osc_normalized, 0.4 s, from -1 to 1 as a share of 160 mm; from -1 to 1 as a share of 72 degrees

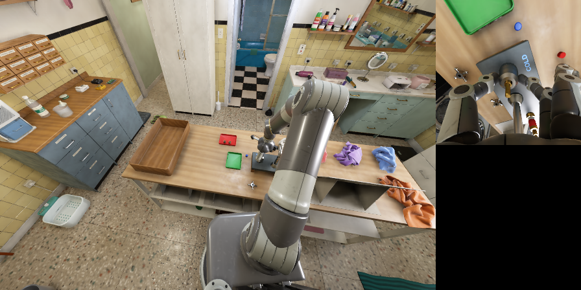R 563 -177 112, 0 0 -100, 74 -67 0, 36, tips 0 -31 176, 30 103 173, 0 29 178, -30 94 176. Base. Camera 16 152 925, 63 -4 -77, -7 -100 0

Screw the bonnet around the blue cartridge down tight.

[-0.004, 0.000, 0.003, 0.000, -0.001, 0.316, 0.38, 0.000, -0.051, 0.003, 0.000, 0.020, -0.015, 0.000, 0.055, 0.003, 0.000, 0.037, -0.012, 0.000, 0.000, 0.000]
